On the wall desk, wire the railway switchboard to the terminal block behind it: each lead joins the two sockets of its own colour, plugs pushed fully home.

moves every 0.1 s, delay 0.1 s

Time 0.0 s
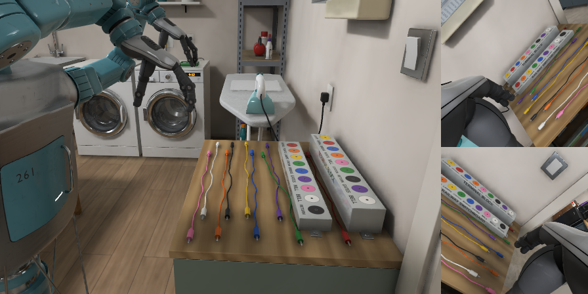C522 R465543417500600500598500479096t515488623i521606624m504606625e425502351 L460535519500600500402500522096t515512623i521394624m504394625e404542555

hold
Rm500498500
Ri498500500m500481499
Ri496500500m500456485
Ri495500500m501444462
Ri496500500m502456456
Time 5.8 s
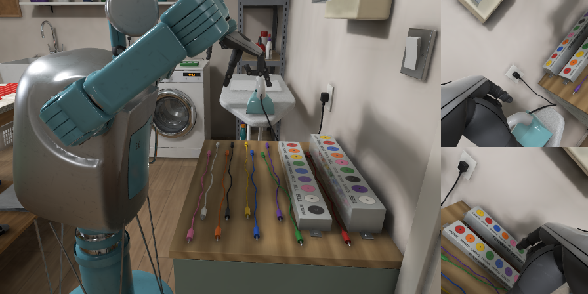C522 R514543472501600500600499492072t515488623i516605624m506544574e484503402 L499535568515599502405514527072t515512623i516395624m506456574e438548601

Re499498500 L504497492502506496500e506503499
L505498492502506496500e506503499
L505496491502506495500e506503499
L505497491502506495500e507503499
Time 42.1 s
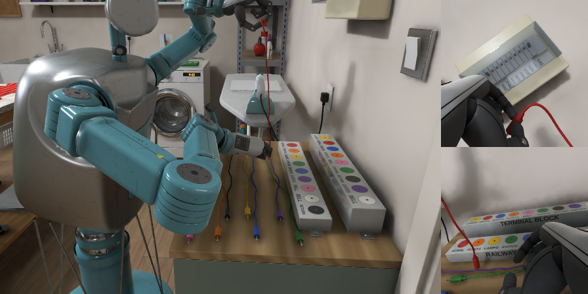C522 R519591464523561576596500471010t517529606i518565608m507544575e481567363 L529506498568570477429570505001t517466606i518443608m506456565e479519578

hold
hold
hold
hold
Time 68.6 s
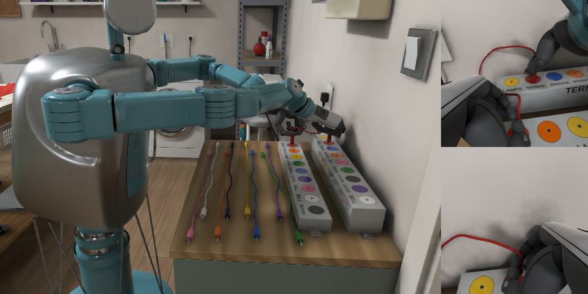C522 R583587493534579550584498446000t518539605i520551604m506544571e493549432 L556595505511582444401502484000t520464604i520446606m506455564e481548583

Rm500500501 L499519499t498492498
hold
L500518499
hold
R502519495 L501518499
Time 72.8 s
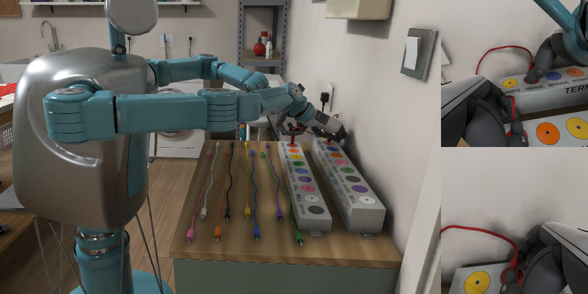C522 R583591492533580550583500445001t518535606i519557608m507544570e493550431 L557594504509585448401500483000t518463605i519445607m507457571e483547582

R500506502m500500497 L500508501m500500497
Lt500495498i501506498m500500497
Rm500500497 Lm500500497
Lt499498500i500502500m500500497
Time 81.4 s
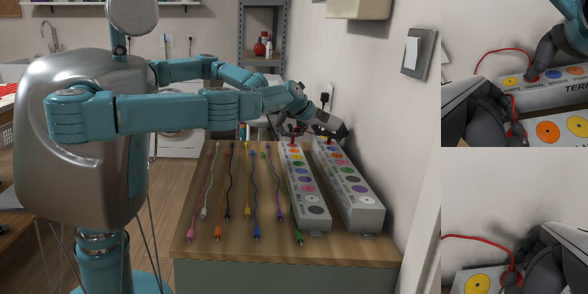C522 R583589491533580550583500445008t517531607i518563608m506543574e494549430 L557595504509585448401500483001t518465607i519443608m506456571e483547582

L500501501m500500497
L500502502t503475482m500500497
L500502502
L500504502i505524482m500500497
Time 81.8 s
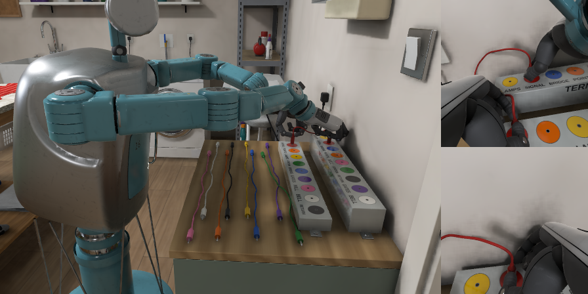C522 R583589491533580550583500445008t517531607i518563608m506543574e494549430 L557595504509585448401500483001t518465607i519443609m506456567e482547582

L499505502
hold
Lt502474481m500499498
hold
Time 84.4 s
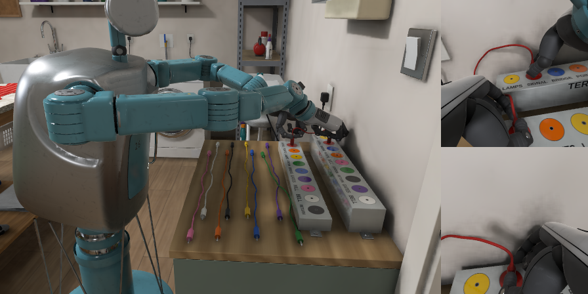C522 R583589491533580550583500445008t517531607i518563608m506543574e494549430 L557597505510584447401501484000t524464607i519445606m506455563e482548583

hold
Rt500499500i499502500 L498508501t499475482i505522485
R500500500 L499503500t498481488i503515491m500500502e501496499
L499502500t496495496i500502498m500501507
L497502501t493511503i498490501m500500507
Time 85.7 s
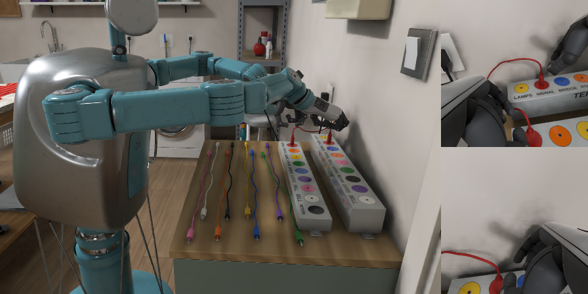C522 R580579486533580550583500445010t517530607i517565608m506543574e496543420 L556587510509585448401500483011t517472607i517435608m506456574e478544585

R500501500
hold
hold
hold
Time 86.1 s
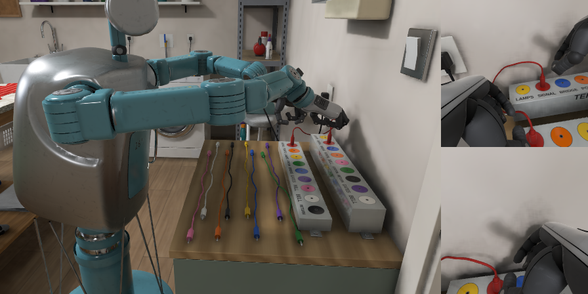C522 R580578486533580550583500445010t517530607i517565608m506543574e497542419 L556586511509585448401500483009t517471606i517435608m506457574e478543586

hold
R500498500 L500498500
R499491501e497493502 L500492500e498502500
R499483501e493484505 L499483500500500499500e497502499
R499477500e491477507 L498477500e496498498
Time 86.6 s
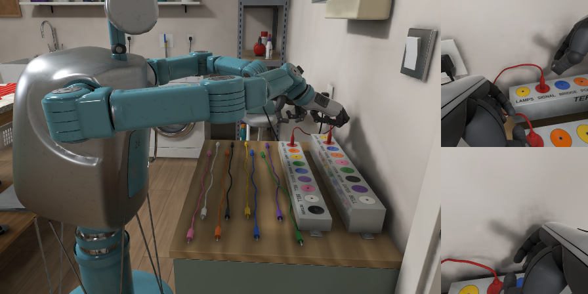C522 R580576486533580550583500445010t517530607i517565608m506543574e496541419 L556584511509585448401500483009t517471606i517435608m506457574e478544586

R499474500e490475507 L499473500e497495496
R500477500500500500500e491477507 L500477500e497493496
R500481500e491481507 L500482500e497492496
R500483500e491482508 L500482500e497490496
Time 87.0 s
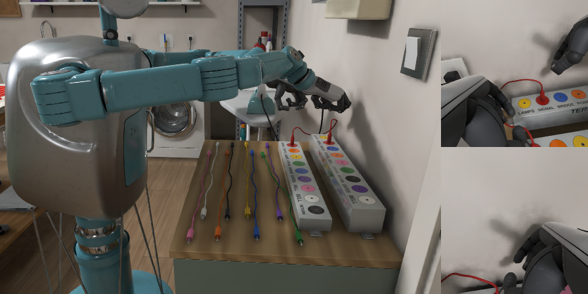C522 R579564486533580550584500445010t517530607i517565608m506543574e491529423 L556572511509585448401500483009t517471606i517435608m506457574e476541584

R500481500e491481508 L501481500e497489496
R500482500e491483508 L500483500e498490496
R500483500e491483509 L501483500e497490496
R500482500e490482510 L500481500e497490495
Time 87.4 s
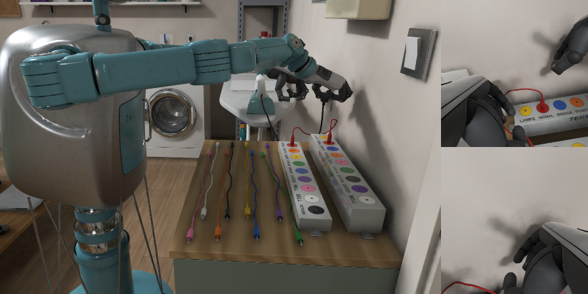C522 R579556486533580550583500445010t517530607i517565608m506543574e488521427 L556564511509585448401500483009t517471606i517435608m506457574e475536582

R500480500e489481513 L500480500e498490494
R501481499e489481515 L500481500e498491493
R501484500e488484518 L501484500e498493492
R501490500e487489520 L501490500e498497492
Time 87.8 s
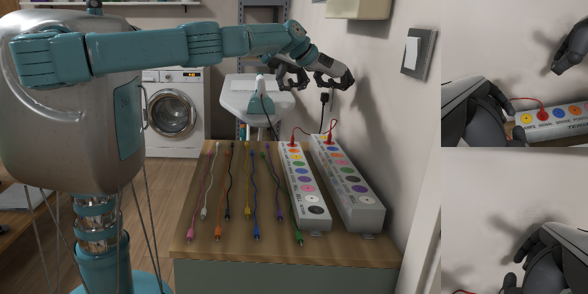C522 R579548486533580550584500445010t517530607i517565608m506543574e483513433 L556556511509585448401500483009t517471606i517435608m506457574e474532580

Re491495515 Le499504494
R501501500
L501501500500500501500
R501499500500500500500
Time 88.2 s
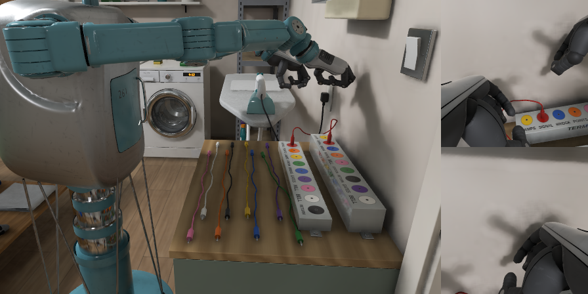C522 R580548486533580550583500445010t517530607i517565608m506543574e481512437 L556556511509585448401500483009t517471606i517435608m506457574e473534578

hold
R499499499 L499499500
R495501494499500501500 L495501500501500500500
R489502488497499501500 L491502499503500500500
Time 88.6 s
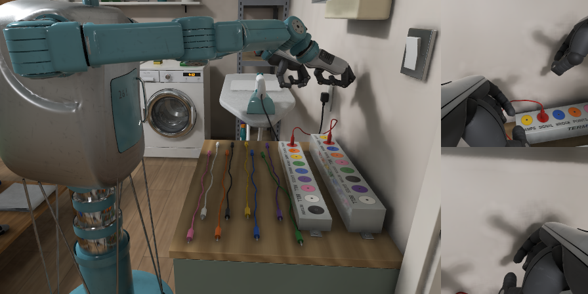C522 R579548486533580550583500445010t517530607i517565608m506543574e481512436 L556555511509585448401500483009t517471606i517435608m506457574e473533578

R485503485497499501500e513496458 L488503499503500500500
R481504482496499502500e509500459 L486504499504501500500
R474506476492498502500e507499455 L480506499508501500500
R466508468489496503500 L473507499511501500500
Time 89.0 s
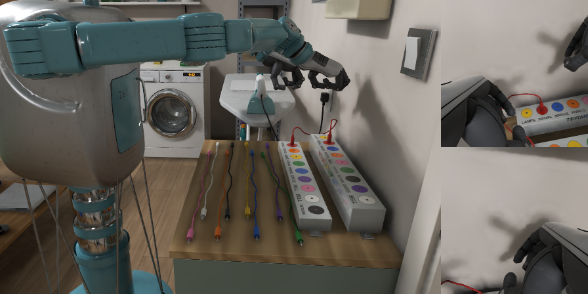C522 R572549479531584545584498446010t517530607i517565608m506543574e486510419 L550557511508588453401501484009t517471606i517435608m506457574e471533580

R460510462486496504500 L468508498513501500500
R457511459484496505500 L466510498515502501500
R454514457483495506500 L465511498517502501500
R452515454482495507500 L463513497517502501500
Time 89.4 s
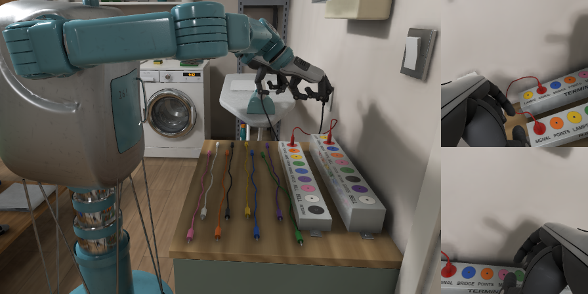C522 R552555459523594526588491453010t517530607i517565608m506543574e485506393 L534562511508596475401505487009t517471606i517435608m506457574e469533582

R450516452481495507500 L461514497518502501500
R449517451480495507500 L461516497519502501500
R449519450479495507500 L461517497519503501500
R449520450479495507500e487487475 L461518497520503501500e513507485
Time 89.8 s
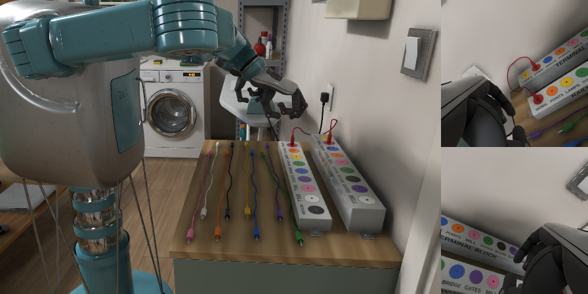C522 R530562437514599500592487462010t517530607i517565608m506543574e480502378 L518569511507600501401508492009t517471606i517435608m506457574e472535579

R449521451479495507500e488488479 L462520498520502501500e515510480
R452521454480495507500 L465520497519502501500e519506477
R459520460482496507500 L470519496516502501500e525485476
R465518466484497506500 L476517496514502501500e531462473
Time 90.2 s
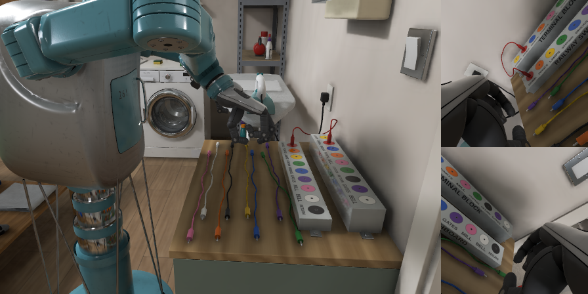C522 R511570419508597477595486471010t517530607i517565608m506543574e476499371 L504576511508597525400509497009t517471606i517435608m506457574e477538573

R466518467485497505500 L477518498514501501500e535450462
R463523464484496505500 L475523499516501501500e536453444
R461527461482495506500 L475526500517501501500e530466432
R462529463482496506500 L478527500517501501500e521485431
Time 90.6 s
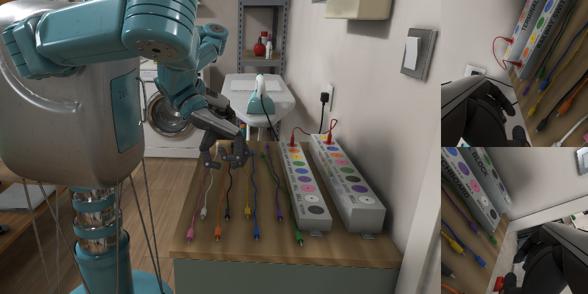C522 R495579404503589455597487480010t517530607i517565608m506543574e474501367 L494584511509589545400510502009t517471606i517435608m506457574e491520556

R466529468483496505500 L482527500516501501500e512500437
R471531474485496505500 L486527500515501501500e506510447
R477531479487497504500 L490525499513501501500e501514457
R484530484488498503500 L494522499511501501500e499515468
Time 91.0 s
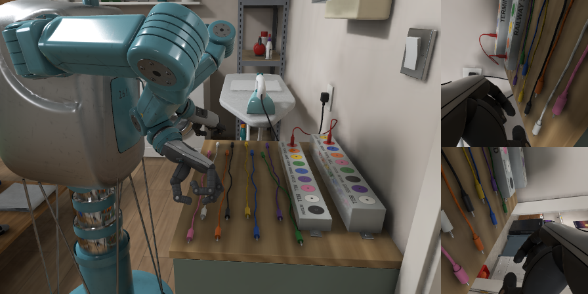C522 R481591390500577436599491489010t517530607i517565608m506543574e477511369 L487595512510576565401509505009t517471606i517435608m506457574e497518529

R490527490491498503500e504529509 L496518499508501501500e497514478
R495522496494499503500e501523505 L498514499505501501500
R498514498e499515502 L499509500503500500500
R500507500e499507500 L500504500501500500500
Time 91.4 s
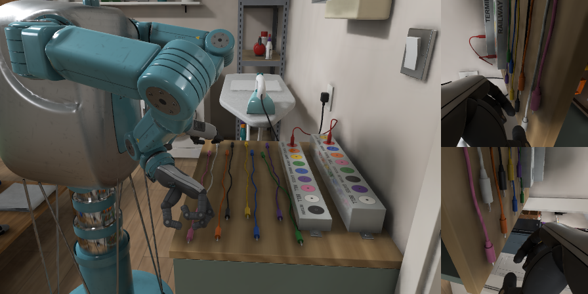C522 R477602386498568427599493492010t517530607i517565608m506543574e478524373 L485602512511568573401508508009t517471606i517435608m506457574e496525517

R500502500500499500500
hold
hold
hold
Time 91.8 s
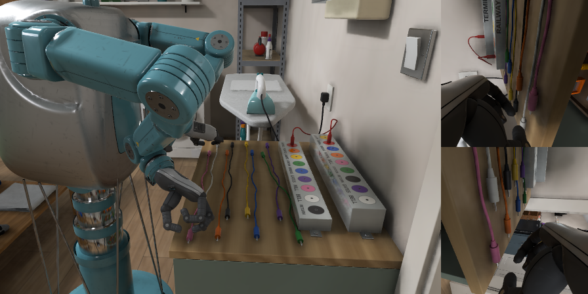C522 R477602386499568427600493493010t517530607i517565608m506543574e478525373 L485603512511568573401507508009t517471606i517435608m506457574e496525517

hold
R500499500
L499499500
R500499500
L500500500
hold
R500500501 L500501501
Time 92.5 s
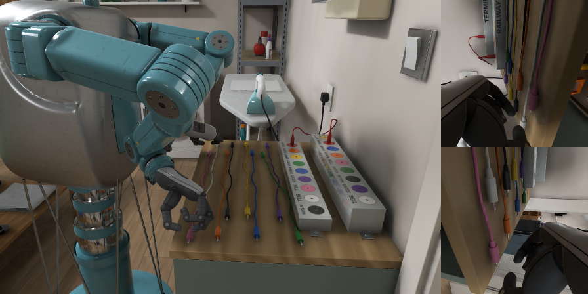C522 R477602386499568427600493493010t517530607i517565608m506543574e478524373 L485602512511568573401507508009t517471606i517435608m506457574e496525518

R501507508e504506512 L499507505
R503516517e507515522 L497515511
R504519516 L498517510
R502515507 L499514504
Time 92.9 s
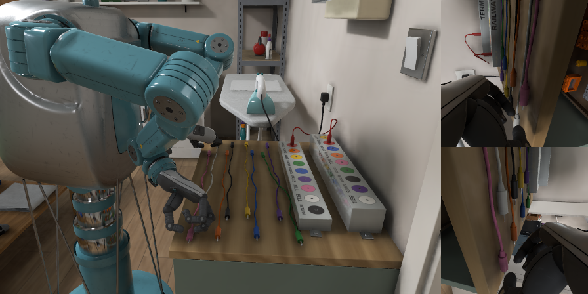C522 R478606390499568427600493493010t517530607i517565608m506543574e480527377 L485607515510568573401507508009t517471606i517435608m506457574e495527518

R500509500 L503507497
R499506499 L506503492
L506502488
R501503499t502498501 L502502483
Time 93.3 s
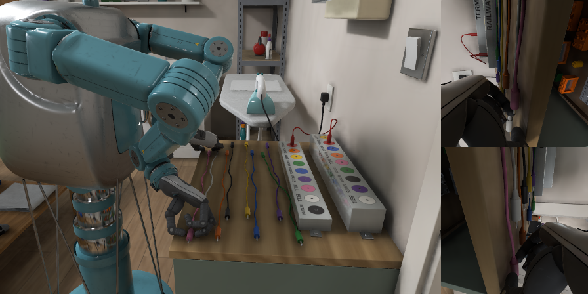C522 R478609391499568427599493493009t516531605i517565608m506543574e480531380 L486609513511568573401507508010t515471606i517435608m506457574e495530517

L499501479t504500501
Rt503498502 L499501478
L499502484e497507493
R500503499t504498502 L500504491t505501501e498507498
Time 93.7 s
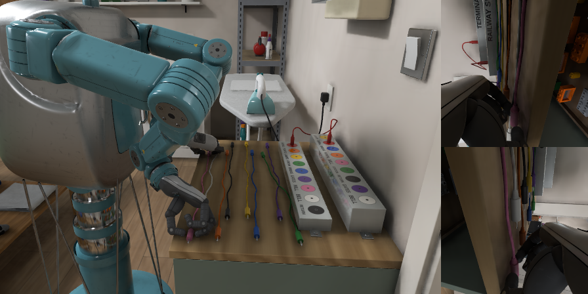C522 R479609391499568427599493493009t516530605i518565608m506543574e480531380 L486609506510568573401507508009t515470606i517435608m506457574e494531513

hold
Rt505498502 Lt506501501
Lt507501501
Rt506497503
Rt504499502i500498500 Lt506499501i500502500
R500503499t503504501i501495500 L500503498t504496501i501505500
Rt502504501 Lt503496501
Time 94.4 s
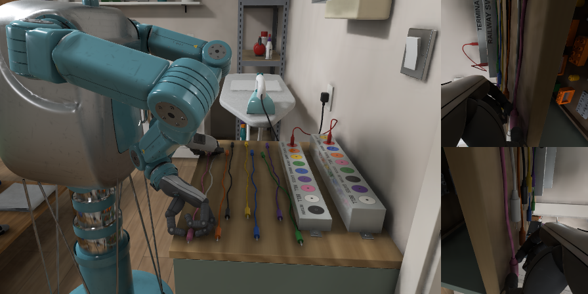C522 R479609391499568427600493493009t516530606i518565608m506543574e480530380 L486609505511568573401507508009t515470606i517435608m506457574e494532513

R500502499i501495500 Lt503496500i501505500
Ri501495500 Li501506500
Rt501502500i500495500 Lt502498500
Rt501502500i500495500 Lt502503500i501506499
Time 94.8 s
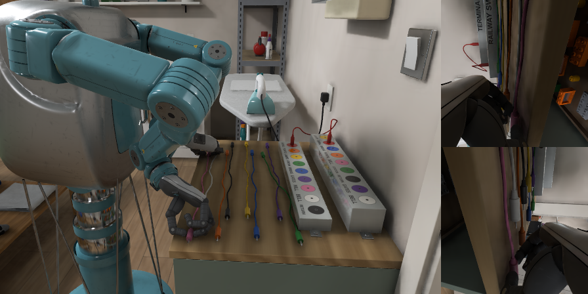C522 R479609391499568427599493493003t516533606i518560608m506543574e480530380 L486609505511568573401508508004t516467606i518439609m506457574e494532513

R500500500t501503500i500495500 L498501498i501506499
R500496502t501500500i500498499 L498497496i501506499e500495495
R501489508t502502498i501496497m500500498e504493507 L501488491i501506500e501487491
R504482514t501504497i501496496m500500497e507485514 L505479484i500505500e502480490
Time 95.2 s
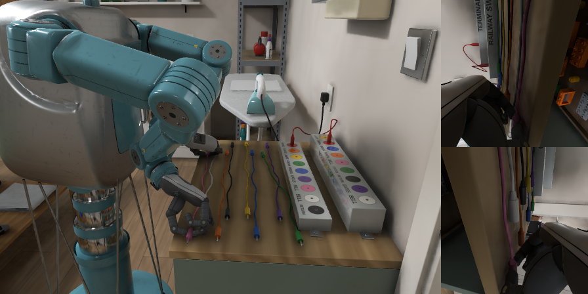C522 R479608391499568427600493493002t517534607i518558609m506543574e480530380 L486609504511568573401507508004t517469606i519444608m506457574e494531512

R509477517504500499500t501502498i501498498m500500497e506477508 L513474480496499500500i500505499e503478500
R515475518510501499500t500503499i501497499m500500497 L521472478490498499500t500498500i500502499e505477512
R520474518514501499500m500500497 L528471478485497498500t500499500
R525473519517500499500i500497499m500500497 L534470478483497497500t500495500
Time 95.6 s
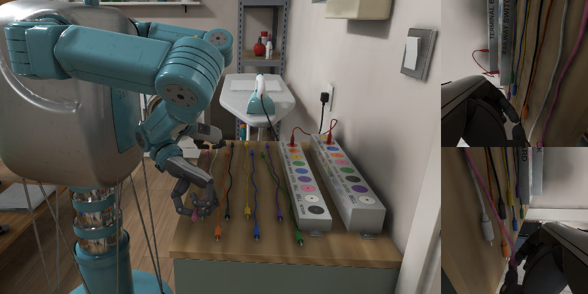C522 R482599398500573432599493492002t518534606i519558607m506544571e482521382 L491598496510573568400508506002t518470606i519449608m506457574e495522512

R530473519520500498500 L539470478480496497500t500495500i500501500
R533473519522500498500m500500497 L543470478478496496500
R537473518524500498500 L547470478476496496500t500496500e499478528
R540474518526500498500t500504498i501496498m500501497 L550471478475495496500t500496500e498481527
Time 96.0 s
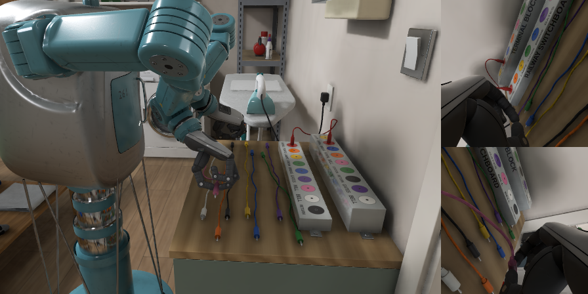C522 R495589407501589455599493489002t518534606i518557608m506544568e478507371 L507586485510589545401513497000t518465606i519449608m506457574e497511523

R542475518527500497500 L552472478474495496500t500496500e498492528
R544476518527500497500t500505498i501495498m500501498 L554474478473495495500t500495500e498503527
R546478517527500497500t500506497i501494497m500501498 L556476479473495495500t500495500
R547480516527500497500t500507497 L556477480473495495500t500499499i500502499
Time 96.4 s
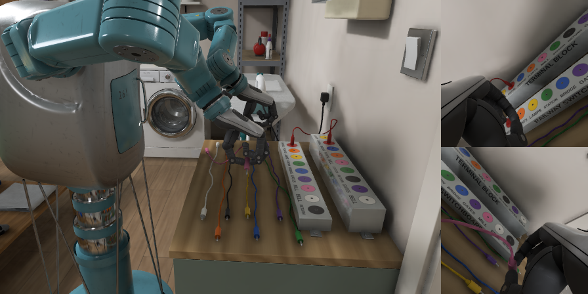C522 R513578417504600492599494487002t517534606i519557608m506545565e469501359 L529574474513599510402514484000t518461607i519449608m506457574e496507535

R547485515527500497500i501493497 L556481480473495496500t500498498m500500498
R548489515526500497500 L557484480473495496500i501503498m500500497e501513500
R547496514525501498500 L556490481475495496500m500500497e502514492
R545504514524501498500i501493496 L554495481477496496500m500500497e502518486
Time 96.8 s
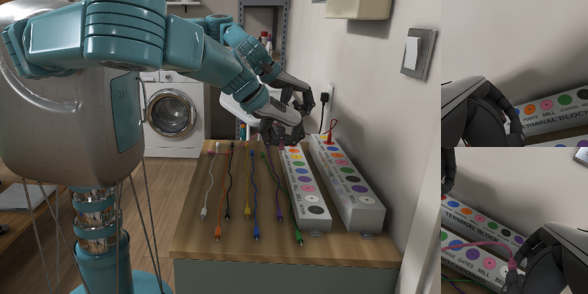C522 R533570425509595530599496485002t517534606i519557608m506545563e466505355 L554565463519594473405510471000t517460606i519449608m506456573e496511538

R538517511522500498500 L550505483479496496500m500500497e502524481
R528530507519500498500 L544517485480496496500e501528478
R517537504517501498500 L532530489483497497500e499531480
R508539502514501499500 L518538493486497497500t500499499i500502499m500500499e496533486
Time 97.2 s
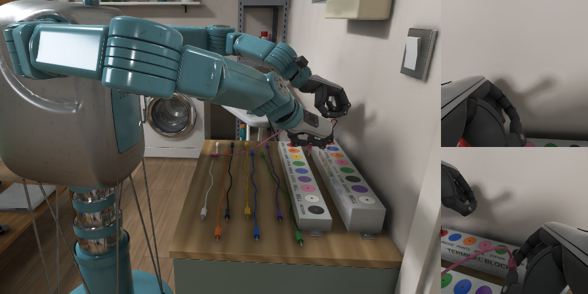C522 R551576431512579561599498484002t517534606i518557608m506545563e470519359 L577566454526579444407504463000t517460606i520449608m507456569e496523528

R502536501509500500500 L507540497491498498500e495530490
R500531501t501505497i501494497m500500499 L501537498e495524491
R500524500t501503498i501496498 L500529499e496517492
R499519500m500499501 L499523499e497513493
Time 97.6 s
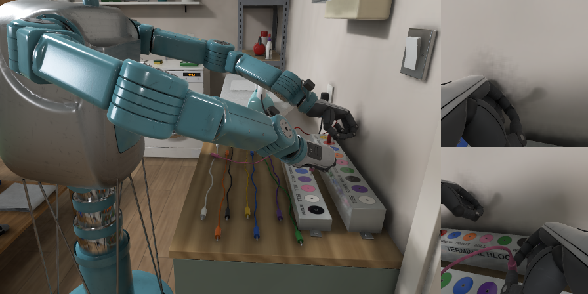C522 R552588432512572569599499484002t517534606i518557608m506545563e470528360 L581580453528572436408501461000t517461606i519449607m507456568e495532525

R500511500 L500514500i500501499e498507495
R500506500m500499502 L500507500
R500502500 L500502500
hold
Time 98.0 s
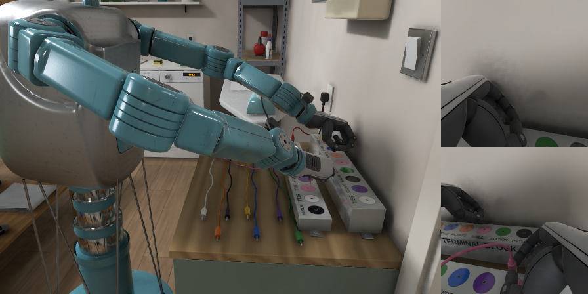C522 R552594432512571569599499484002t517534606i519557608m506544564e469532362 L581586453529572436408501460000t517461606i519449607m507456568e494535523

hold
hold
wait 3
R501500500
hold
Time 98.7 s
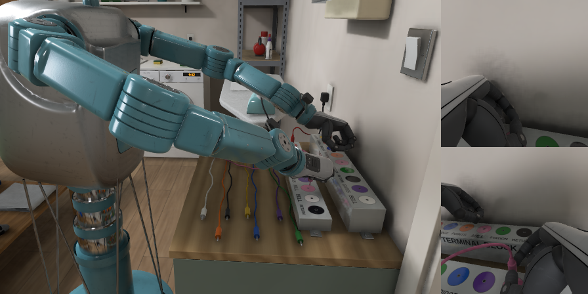C522 R552594432512572569599499483002t517534606i519557608m506544564e469532362 L581587453529572436408501460000t517461606i519449607m507456568e494535523

hold
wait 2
Lt501503500i500496500m500500502
Lt500508501i499489501m500501504
Lt500510501i498487501
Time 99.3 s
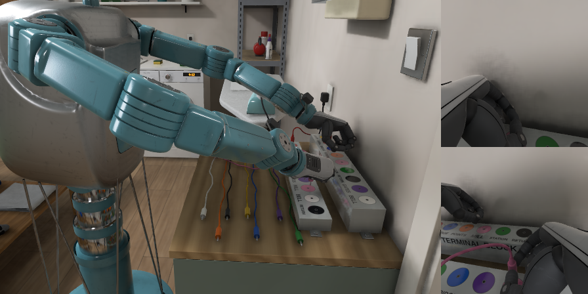C522 R552594432512572569599499483002t517534606i519557608m506544564e469532362 L581587453529572436408501460000t517461606i519448607m507456568e494535523

Lm500501503
Lt500504500m500499503
Lm500499502
hold
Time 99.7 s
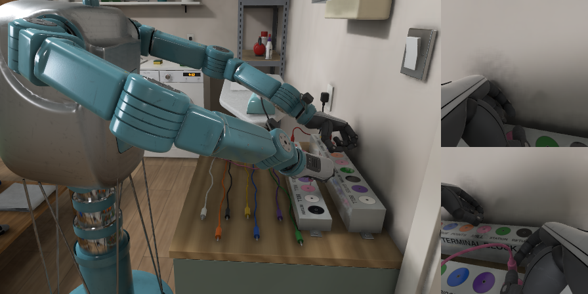C522 R552594432512572569599499483002t517534606i519557608m506544564e469532362 L581587453529572436408501460009t517470607i517436608m507457573e494535523

hold
Li500500499
L500499500
hold
L499497502
L498493505
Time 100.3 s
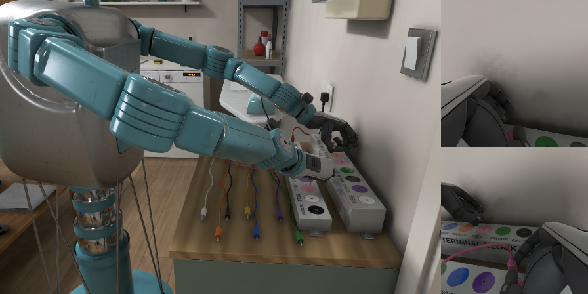C522 R552594432512572569599499483002t517534606i519557608m506544564e469532362 L581586453529572436408501460009t517471607i518436607m507457574e494535523

L494486510
L488479515
L480474519502499501500
Rt499503499m500500501 L469474523506498504500e500476538
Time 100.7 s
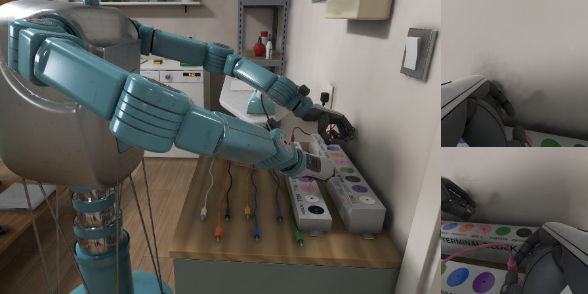C522 R552594432512572569599499483002t517534606i519557608m506544564e469532362 L578581457529572436408502460009t517471607i518435607m507457574e495532531

L458478526511497508500
L448484528516496511500
L441490528519495513500e497473520
L437495529521494514500e498474512
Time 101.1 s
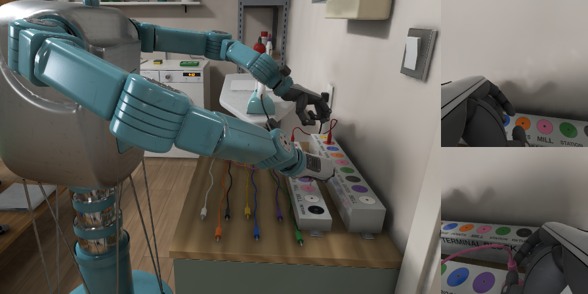C522 R552594432512572569599499483002t516534606i519557608m506544565e469532362 L561571468525582449410500456009t517471607i518435607m507457574e494522546

L434500529523494516500e499478504
L431507528525494517500e501484496
L431512527525493517500e504490487
L432517525525493517500e506486478
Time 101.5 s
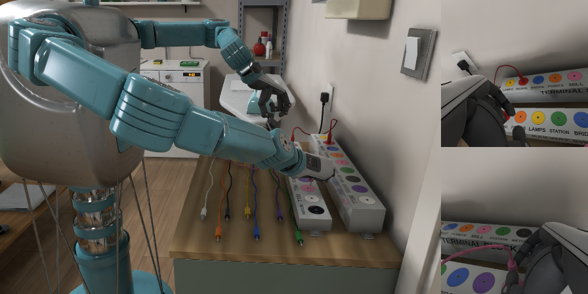C522 R552594432512572569599499483002t516534606i519557608m506544565e469532362 L533572482510597480415497447009t517471607i518435607m507457574e493513549

L436521523526493517500e507477467
R500499499 L441526521525493516500e506475458
L446531519524493516500e504482450
L455535516523493515500e504503453
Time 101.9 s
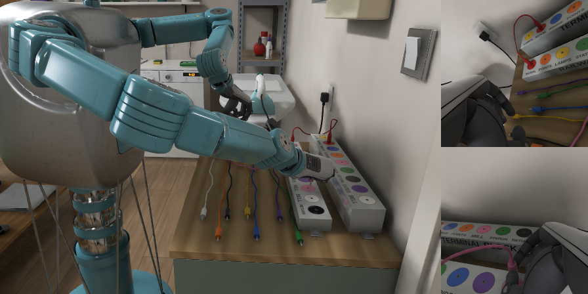C522 R552594432512572569599499483002t516534606i519557608m506544565e469532361 L505580494488598515421500439009t517471607i518435607m507457574e496506538

L465537512520494513500e503524460
L476538508517495512500
L485533505514496509500
L492526502510497506500
